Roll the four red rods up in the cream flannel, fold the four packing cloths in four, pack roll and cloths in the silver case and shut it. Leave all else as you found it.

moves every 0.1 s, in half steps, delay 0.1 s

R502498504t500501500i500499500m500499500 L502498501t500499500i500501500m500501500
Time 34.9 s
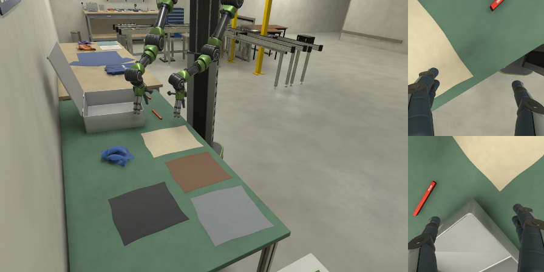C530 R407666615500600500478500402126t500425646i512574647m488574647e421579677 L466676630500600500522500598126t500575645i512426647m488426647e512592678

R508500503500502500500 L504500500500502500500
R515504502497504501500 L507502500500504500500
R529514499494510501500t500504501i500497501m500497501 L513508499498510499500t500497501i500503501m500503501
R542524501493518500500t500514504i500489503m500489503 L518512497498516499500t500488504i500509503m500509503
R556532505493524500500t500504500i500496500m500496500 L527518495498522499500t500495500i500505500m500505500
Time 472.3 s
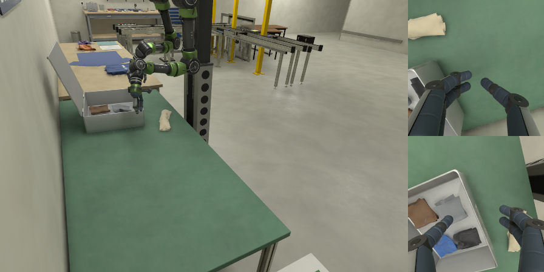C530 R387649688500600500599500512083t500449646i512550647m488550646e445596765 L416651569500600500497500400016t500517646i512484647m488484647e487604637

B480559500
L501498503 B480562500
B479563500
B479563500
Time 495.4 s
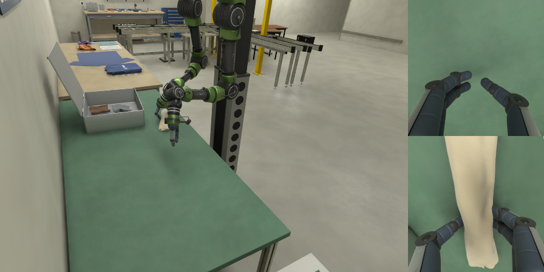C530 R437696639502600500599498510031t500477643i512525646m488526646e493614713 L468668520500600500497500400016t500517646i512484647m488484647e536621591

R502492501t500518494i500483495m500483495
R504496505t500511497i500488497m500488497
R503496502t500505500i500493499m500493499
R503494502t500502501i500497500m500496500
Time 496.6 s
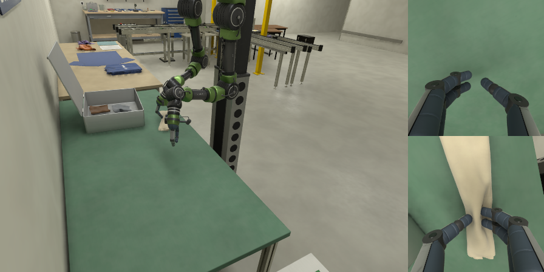C530 R437693639502600501599498510012t500486643i512515645m488515645e494614713 L468668520500600500497500400016t500517646i512484647m488484647e536621591

Rt500506498i500495498m500495498
Rt500507498i500494498m500494498
Rt500507498i500494498m500494498
Rt500507497i500493498m500493498
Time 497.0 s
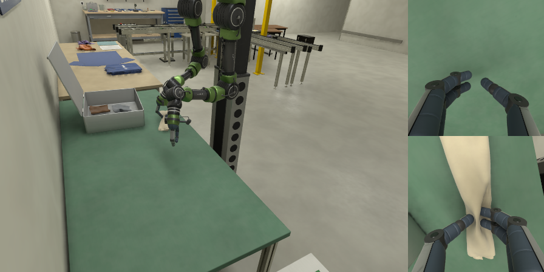C530 R437693639502600500599498510008t500488643i512514645m488514645e494614713 L468668520500600500497500400016t500517646i512484647m488484647e536621591

Rt500508497m500493498
Rt500509497i500492498m500492498
Rt500508497i500492497
Rt500508497i500491497m500491497
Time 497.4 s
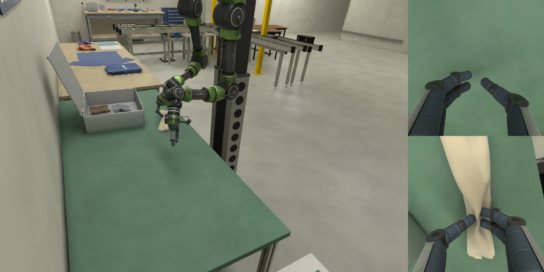C530 R437692639502600500599498510004t500491642i512513645m488512645e494614713 L468668520500600500497500400016t500517646i512484647m488484647e536621591

Rt500509497i500490497m500490497
Rt500509496i500490497
Rt500510495i500489496m500490496
Rt500511495i500488496m500489496
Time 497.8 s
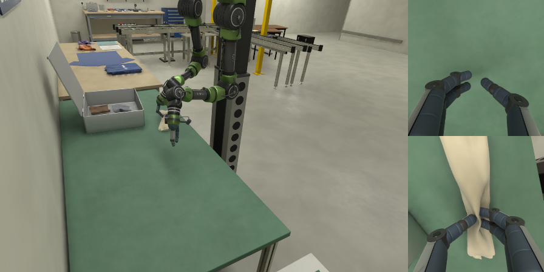C530 R438692639502600500599498510001t500493642i512511645m488511645e494614713 L468668520500600500497500400016t500517646i512484647m488484647e536621591

Rt500512494i500488495m500488495
Rt500512494i500487495m500488495
Rt500513494m500487495
Rt500514493i500486494
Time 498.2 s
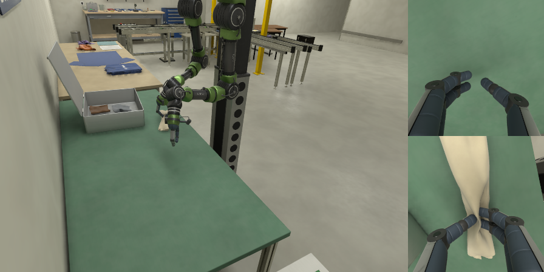C530 R438692639502600500600498510000t500493642i512510645m488510645e494614713 L468668520500600500497500400016t500517646i512484647m488484647e536621591

Rm500487495
Rt500515492i500486493m500486494
Ri500485493
Rt500516491m500485493
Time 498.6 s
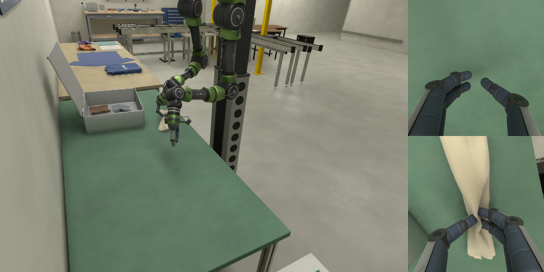C530 R437692639502600500600498510000t500494641i512510645m488510645e494614713 L468668520500600500497500400016t500517646i512484647m488484647e536621591

R501502503i500484493
R501500503
R502496501
R502490501
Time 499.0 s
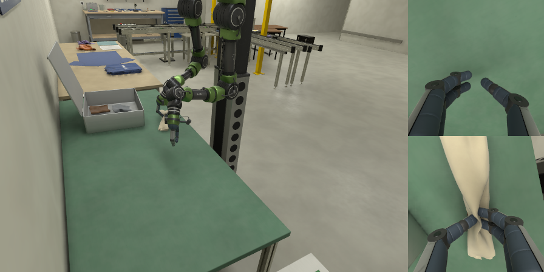C530 R437692639502600500600498510000t500494641i512509645m488509645e494614714 L468668520500600500497500400016t500517646i512484647m488484647e536621591

R502484501
R502480501
R500476500m500485493
R502472501
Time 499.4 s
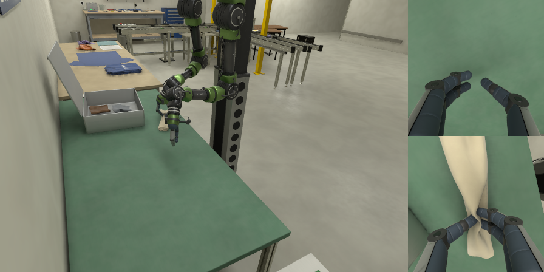C530 R438690639502600501599498510000t500494641i512508645m488509644e494614714 L468668520500600500497500400016t500517646i512484647m488484647e536621591

R500470500
R502472501t500516491
R502474501
R502478501
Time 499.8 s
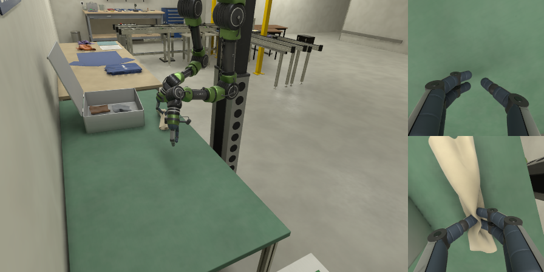C530 R437685639502600500599498510000t500494641i512508645m488508644e494614715 L468668520500600500497500400016t500517646i512484647m488484647e536621591

R502482501
R500486500
hold
hold
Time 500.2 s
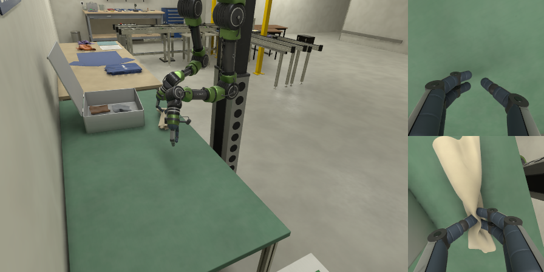C530 R437683639502600501599498510000t500494641i512508645m488508644e495613715 L468668520500600500497500400016t500517646i512484647m488484647e536621591

hold
hold
R502494501
R502490501
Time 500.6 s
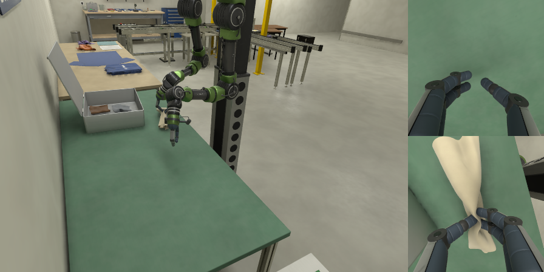C530 R437683639502600501599498510000t500494641i512508645m488508644e495613715 L468668520500600500497500400016t500517646i512484647m488484647e536621591

R501484503
R501480503499502502500
R498474503
R498470503
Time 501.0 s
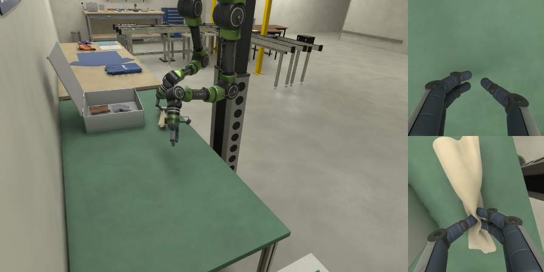C530 R437680639502600500600498509000t500494641i512508645m488508644e495613716 L468668520500600500497500400016t500517646i512484647m488484647e536621591

R498464503
R498462503
R497460505501502503500
R496458507
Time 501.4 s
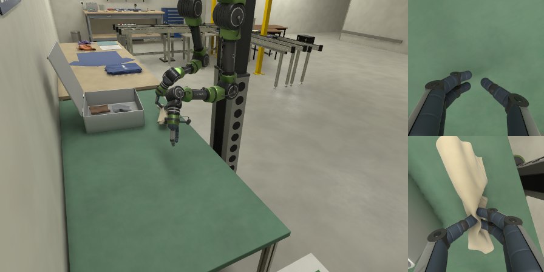C530 R437675640501600500600499509000t500494641i512508645m488508644e496613716 L468668520500600500497500400016t500517646i512484647m488484647e536621591

R496458507
R496460507
R494460506500502500500
R491458506500504500500
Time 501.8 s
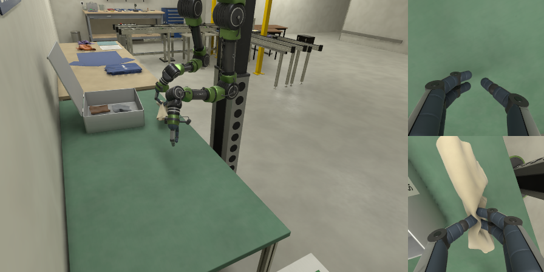C530 R436668640500600500600500508000t500494641i512508645m488508644e497613716 L468668520500600500497500400016t500517646i512484647m488484647e536621591

R489456507500506500500
R486454508500508500500
R483452508500508500500
R480450509500508500500
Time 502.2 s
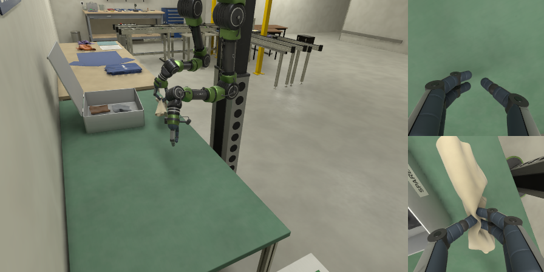C530 R433661642500600500600500505000t500494641i512508645m488508644e498613714 L468668520500600500497500400016t500517646i512484647m488484647e536621591

R480450509500508500500
R479452511500510500500
R482456510500510500500
R483462508502508501500
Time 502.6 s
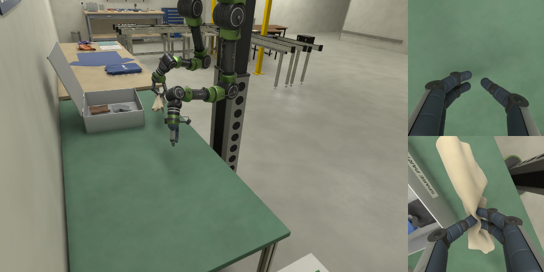C530 R430654643501600500600499499000t500494641i512508645m488508644e498614710 L468668520500600500497500400016t500517646i512484647m488484647e536621591

R488470504502506501500
R492480505
R496488502
hold
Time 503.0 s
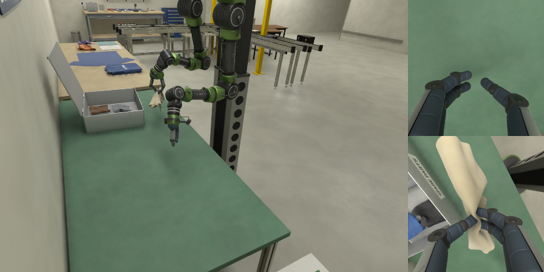C530 R428649644500600500600500496000t500494641i512508645m488508644e497615708 L468668520500600500497500400016t500517646i512484647m488484647e536621591

hold
hold
hold
hold
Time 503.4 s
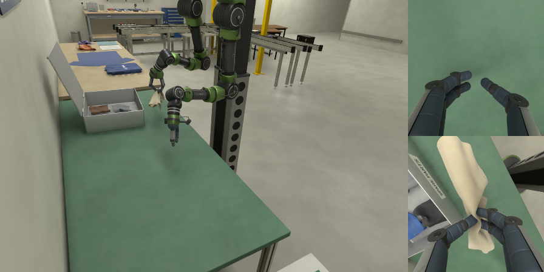C530 R427649644500600501600500496000t500494641i512508645m488508644e497615708 L468668520500600500497500400016t500517646i512484647m488484647e536621591

hold
hold
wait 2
R496492502499504502500
R491486504499506502500
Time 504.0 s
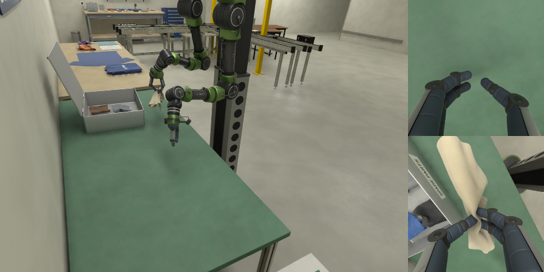C530 R427649644500600500600500496000t500494641i512508645m488508644e497615708 L468668520500600500497500400016t500517646i512484647m488484647e536621591

R481478507500510500500
R471472508500512500500
R463466510500516500500
R456466510500520500500
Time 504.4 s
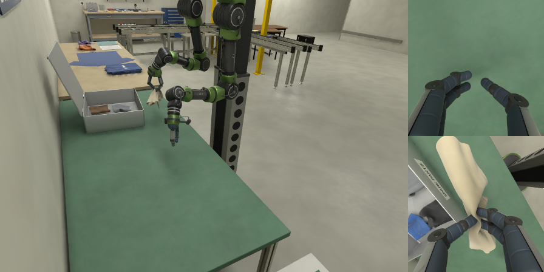C530 R423645645500600500599500489000t500494641i512508645m488508644e496617703 L468668520500600500497500400016t500517646i512484647m488484647e536621591

R452470512500522500500
R449476513500522500500
R449482513500522500500
R449488513502522501500
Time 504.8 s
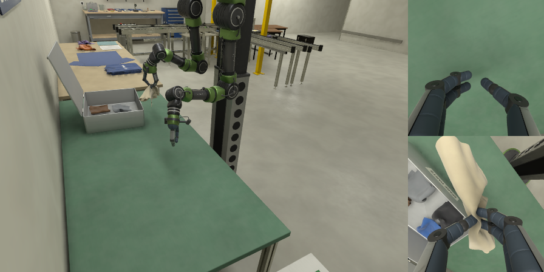C530 R414641647500600500597499477000t500494641i512508645m488508644e491619695 L468668520500600500497500400016t500517646i512484647m488484647e536621591

R447492514502526501500
R442494513502528501500
R438496513500530500500
R432496514499530502500
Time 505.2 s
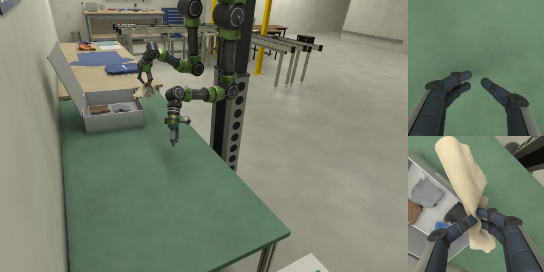C530 R405640648501600500593500462000t500494641i512508645m488508644e484621688 L468668520500600500497500400016t500517646i512484647m488484647e536621591

R431496516499532502500
R429494515501532503500
R429494515502532501500
R430496513502534501500
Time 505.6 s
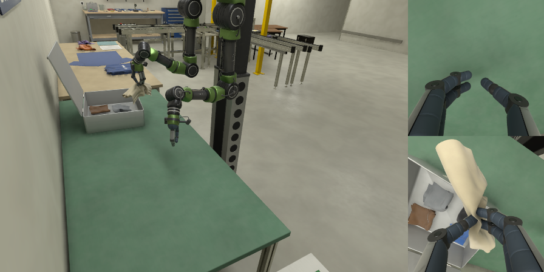C530 R393640651500600500584500446000t500494641i512508645m488508644e475621681 L468668520500600500497500400016t500517646i512484647m488484647e536621591

R430496513500534500500
R431496511500532500500
R433496512500530500500
R436496512499528502500
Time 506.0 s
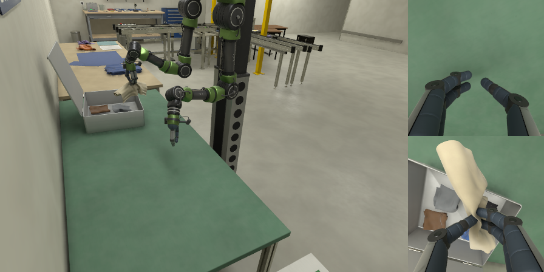C530 R381640652501600500572500431000t500494641i512508645m488508644e464620676 L468668520500600500497500400016t500517646i512484647m488484647e537621591

R439496511501528503500
R439498511501528503500
R439498511502528501500
R438500508500528500500
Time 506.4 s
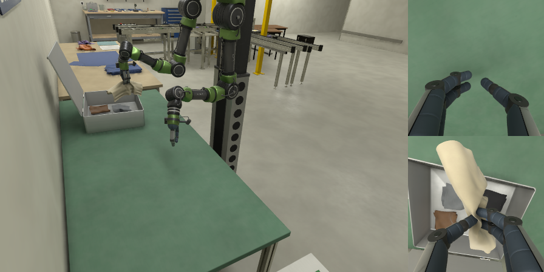C530 R370640654500600500560500420000t500494641i512508645m488508644e454618672 L468668520500600500497500400016t500517646i512484647m488484647e537621591

R437500510500528500500
R437500510500528500500
R438502508500528500500
R441502508500528500500
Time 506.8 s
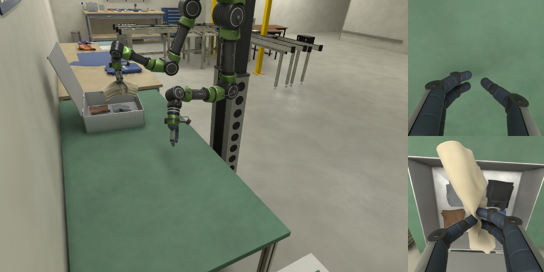C530 R359641655501600500547500411000t500494641i512508645m488508645e443614669 L468668520500600500497500400016t500517646i512484647m488484647e537621591

R444504507499526502500
R448504507501522503500
R455506507501520503500
R462506507502518501500
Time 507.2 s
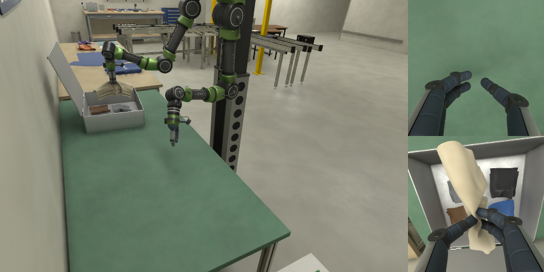C530 R350642656500600500534500406000t500494641i512508645m488508645e435610667 L468668520500600500497500400016t500517646i512484647m488484647e537621591

R471506505500514500500
R481508504500510500500
R488514504499508502500
R495522504
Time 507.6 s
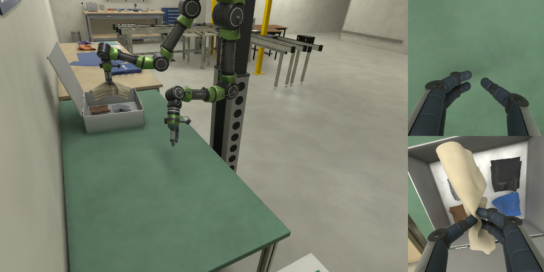C530 R345644657500600500527500404000t500495641i512508645m488508645e430607667 L468668520500600500497500400016t500517646i512484647m488484647e537621591

R498536503499504502500
R499546502500504500500
R499558502
R499564502
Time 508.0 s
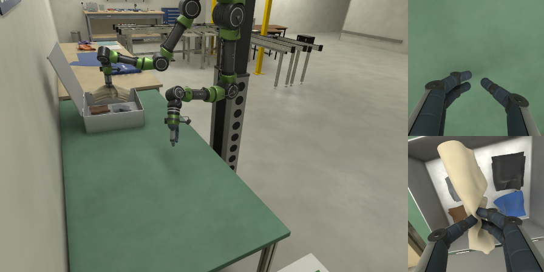C530 R345652658500600500525500403000t500495641i512508645m488508645e431608667 L468668520500600500497500400016t500517646i512484647m488484647e537621591

R501568503500502500500
R502568501
R502562501
R502556501499502502500
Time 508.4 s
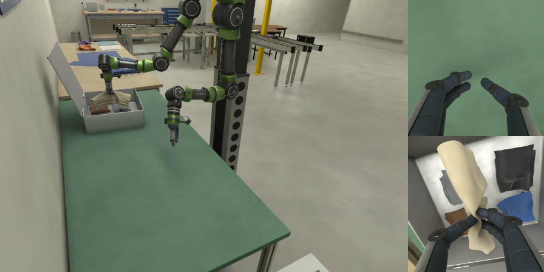C530 R344664658501600500524500403000t500495641i512508645m488508645e431608667 L468668520500600500497500400016t500517646i512484647m488484647e537621591

R502542501
R502530501
hold
hold
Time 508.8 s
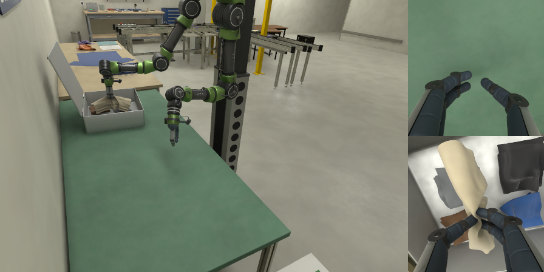C530 R344670658500600500523500403000t500495641i512508645m488508645e431608667 L468668520500600500497500400016t500517646i512484647m488484647e537621591

hold
hold
hold
hold
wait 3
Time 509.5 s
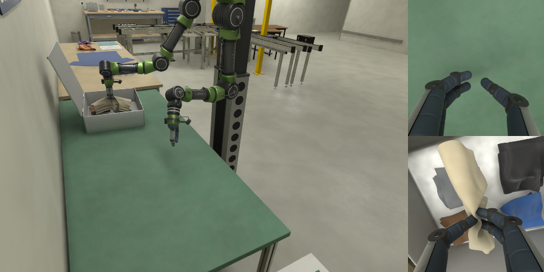C530 R344670658500600500523500403000t500495641i512508645m488508645e431608667 L468668520500600500497500400016t500517646i512484647m488484647e537621591

R504502500
R503510499
R504520498
R505526496
R507526493
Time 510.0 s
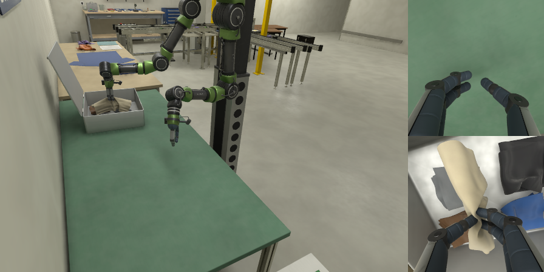C530 R344673657500600500523500403000t500495641i512508645m488508645e430608667 L468668520500600500497500400016t500517646i512484647m488484647e537621591

R507522488
R509518482
R509516478
R513518475
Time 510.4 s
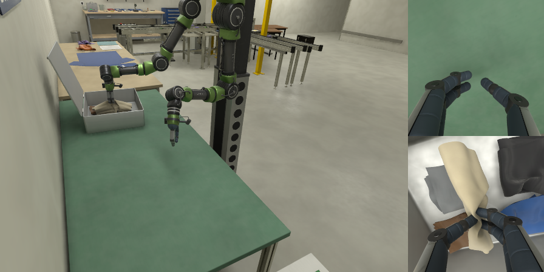C530 R345677655500600500523500403000t500495641i512508645m488508645e430607666 L468668520500600500497500400016t500517646i512484647m488484647e537621591

R513518475
R513518475
R512518477
R509520478
